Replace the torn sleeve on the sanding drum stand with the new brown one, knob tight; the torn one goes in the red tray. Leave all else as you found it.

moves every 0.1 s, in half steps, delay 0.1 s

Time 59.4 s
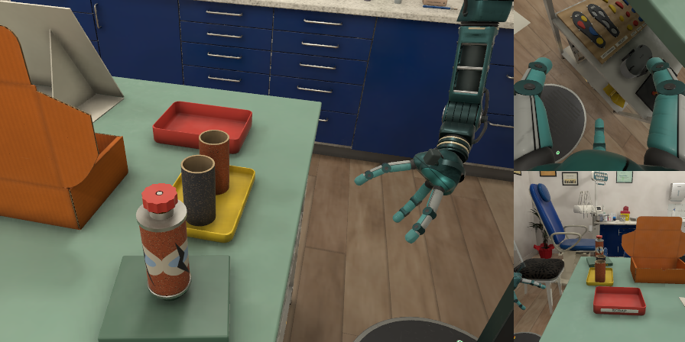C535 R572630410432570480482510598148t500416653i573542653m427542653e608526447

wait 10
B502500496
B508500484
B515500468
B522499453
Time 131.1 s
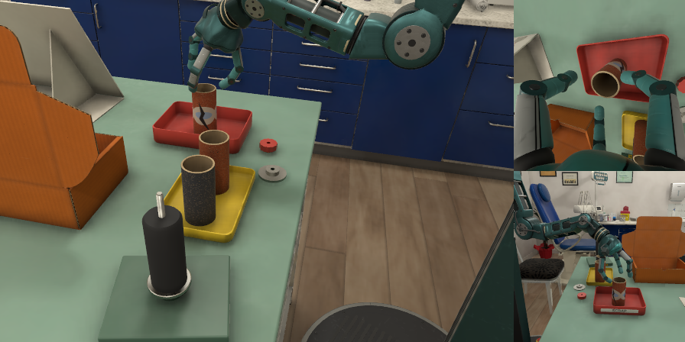C535 R475586465466592517558535427075t500453653i539523653m460523653e566546418

R527478428508472507500
R531476416508468507500
R527476411506466506500
R522480408507466504500
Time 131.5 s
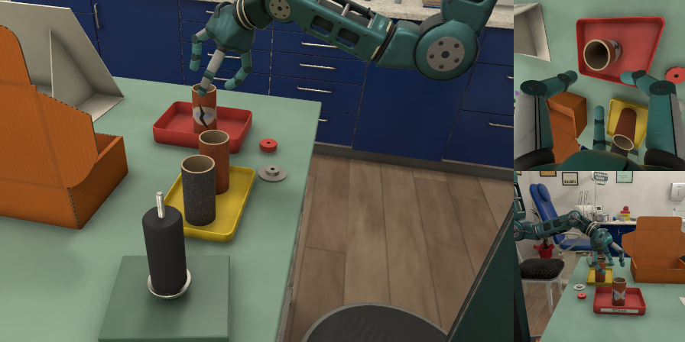C535 R480581451459590515569542441075t500453653i539523653m460523653e578549412

R517486405505466503500
R508496405504466500500
R499504404505466499500
R493510410504468498500
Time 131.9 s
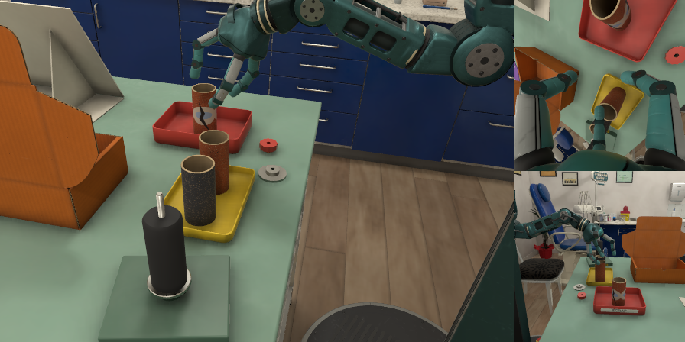C535 R484578430454588509581546463075t500453653i539523653m460523653e589549409

R492512423502472497500
R495510446501480498500
R498506468500488500500
R499504486498494499500
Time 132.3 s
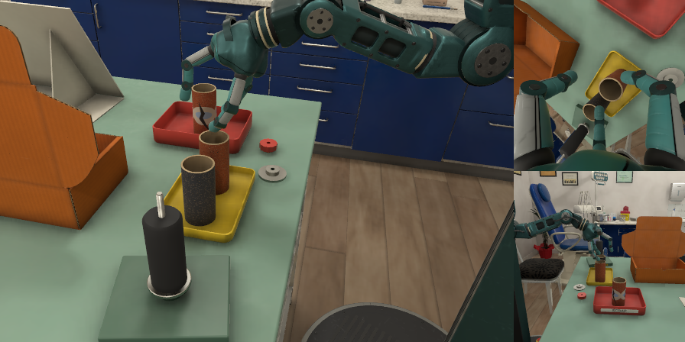C535 R483580414455589503587545481075t500453653i539523653m460523653e589549410

hold
R500500500
hold
hold
R503508499t500503499i497498499m503498499
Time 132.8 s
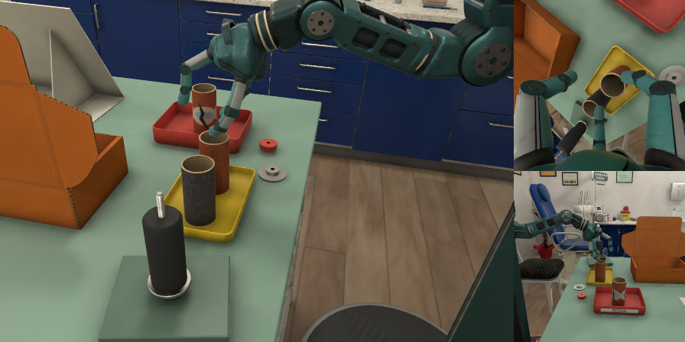C535 R483580412455589501588545483075t500453653i539523653m460523653e589549410

R504518500t500507499i493496499m508496499
R505536499t500502500i498499500m502499500
R505548499500498500500t500499500i502501500m498501500
R504556498
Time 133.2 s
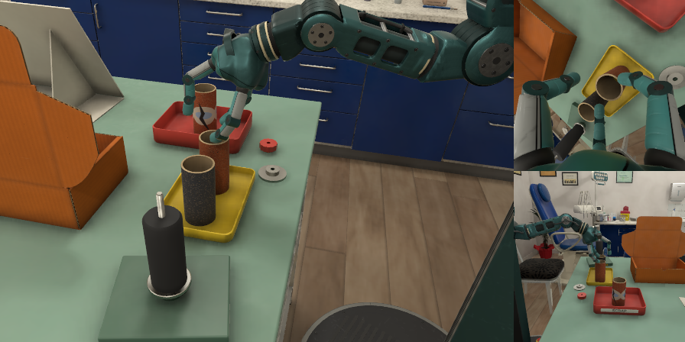C535 R484586411455589501588544483066t500458652i536521652m465520652e591549410

R503556499i502501500
R500548500
R500538500
R500526500
